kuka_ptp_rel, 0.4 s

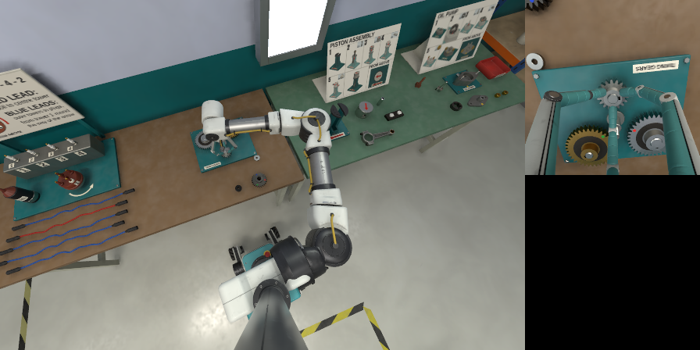R joints 99 29 -95 98 92 -85 20, 626 -63 51, 1 1 -100, 65 76 1, 26, tips 0 -18 198, 16 10 198, -17 11 199. Torso joints 279. Base. Camera 114 -29 957, 32 -15 -93, -43 -90 0

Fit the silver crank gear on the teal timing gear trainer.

PTP_REL {A1 0.12, A2 -0.06, A3 0.10, A4 -0.08, A5 0.15, A6 -0.14, A7 -0.03}
GRIP(32.9)
SET_thumb({thumb_x 0.0, thumb_y -14.1, thumb_z 3.2})
SET_index({index_x 18.2, index_y 9.5, index_z 5.6})
SET_middle({middle_x -18.4, middle_y 10.2, middle_z 5.2})
